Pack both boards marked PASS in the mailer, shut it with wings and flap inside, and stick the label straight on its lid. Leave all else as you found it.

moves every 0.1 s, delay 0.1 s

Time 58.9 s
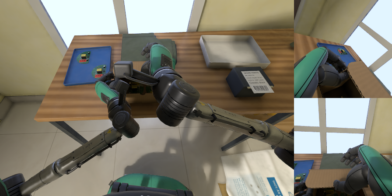C556 R495568329452568556534456583050t515514624i521579626m504579625r488580621l473582609e588578267 L469591337518528594598506479000t516459624i521446625m505446625r487449621l472449609e416597244 E506547

hold
hold
R499509498501500499500 L500502501499501500500t499494498i500504499m500502499
R498518495502500497500 L500501500499503500500t500499500i500499500m500500501r500499500
R498518494503500496500 L500501500499505501500t500501500m500499500l500499500
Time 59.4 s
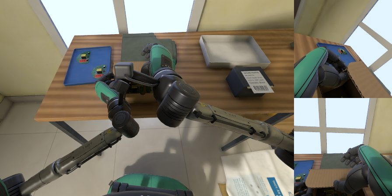C556 R494571329453568556534455583050t515514624i521579626m504579625r488580621l473582609e588579266 L469591337519528594597506478000t515460624i521446626m504446625r487449621l472449609e415597243 E506547

R499513496503499496500 L500500500499507501500t500501500i500498500m500498500r500498500l500498500
R500507498501499497500 L499499500499510500500t500502500i500498500m500498500r500497500l500497500
L498498499500513500500t500503500i500497500m500497500r500496500l500496500e471484498
L498499494500515500500t500508500i500492500m500492500r500492500l500491500
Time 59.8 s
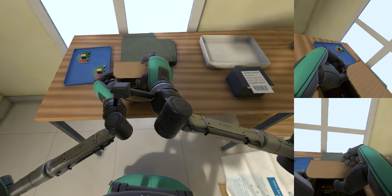C556 R494575327456568558531451581050t515514624i521579626m504579625r488582621l473582609e589580264 L469591337531529591594506466004t516462625i521442626m504444626r487446621l472447609e406592242 E506547

Rr499497501 L498499489500517500500t500511500i500489500m500489500r500491500l500486500
L497498480500518500500i500492500r500490501l500489500
L493497477500519500500t500501500i500501500m500501500r500497501l500496500
Rr499497500 L479493496500518500500t500503500i500499500m500498500r500494501l500495500e454442493
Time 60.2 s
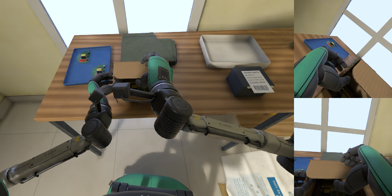C556 R494575327456568558531451581050t515514624i521579626m504579625r488581622l473582609e589580264 L469590330553529580582506444025t515472625i521433626m504433626r487436621l472434609e388577238 E506547

L468488520498516500500t500508500i500493500m500492500r500490500l500490500e460436499
R500502501501500498500 L471486532495516501500t499514500i500486500m500487500l500487500e471440507
R500503501502500497500 L480485534491516502500t500517500i500483500m500486500r500487500l500483500e481446514
R500504500502500496500 L489486532489515503500t500518500i500483500m500484500r500486501l500482499e489458518
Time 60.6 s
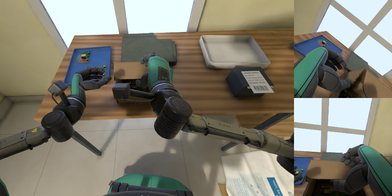C556 R494575327457568559530449581050t515514624i521579626m504579625r487580622l473582609e589580264 L458586337571533563566503425042t515481625i521424626m504425626r487426622l472423609e375552240 E506547

R500503500503500496500 L496486530489514503500t500519500i500482500m500482500r500483501l500483496e495470519
R500503500503500496500r500498499 L502488527489513503500t500516500i500486500m500482500r500482500l500487496e500488518
R500502501502500496500 L506488525490512504500i500491499r500486499e504502518
R500502500502500496500 L512491523490512504500e508513523
